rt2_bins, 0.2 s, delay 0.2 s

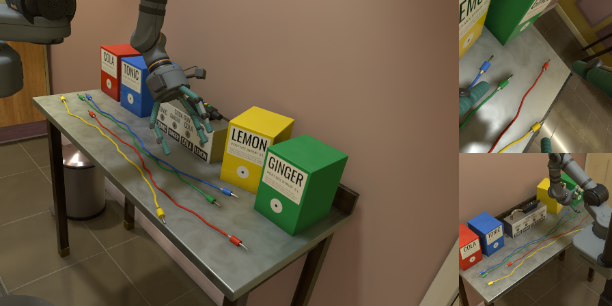R 476 -266 168, 4 -73 -68, 3 -68 73, 128. Camera -81 -893 605, 65 59 -47, 72 -68 15

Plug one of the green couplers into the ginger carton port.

0 133 128 123 127 129 128 80
